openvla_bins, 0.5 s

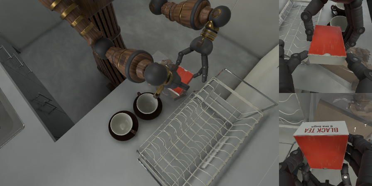R 172 -54 687, 51 3 86, -72 -53 45, 76, tips 0 -50 145, 23 44 147, 0 44 147, -23 43 147. L 214 -104 677, -41 82 40, -75 -55 35, 75, tips 0 51 145, 23 -87 141, 0 -42 147, -23 -85 142. Camera 781, -7 -37 -93

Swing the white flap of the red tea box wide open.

128 128 128 128 128 128 124 128 128 128 128 128 128 128 128 128 128 128 128 127 126 128 128 128 128 121 128 128 128 128 128 128 128 128 128 128 131 130
